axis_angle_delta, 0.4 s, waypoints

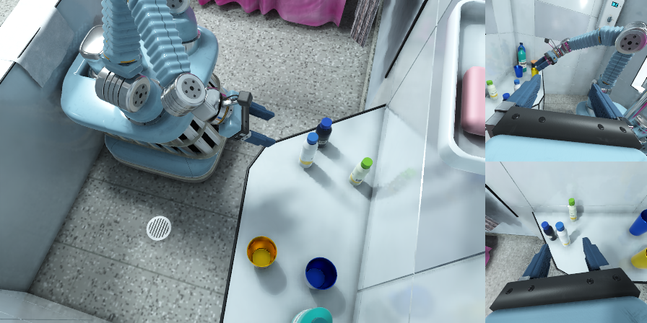R 499 -270 242, 75 23 -63, 28 -96 -2, 62. L 404 110 367, -17 -98 -7, -99 17 0, 94. Camera 585 -676 955, -15 39 -91, 96 29 -3

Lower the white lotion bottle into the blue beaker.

right position: 7.6 4.2 -4.2; rotation: -0.29 0.69 0.67 10.1
left rotation: 0.20 -0.54 -0.82 0.1
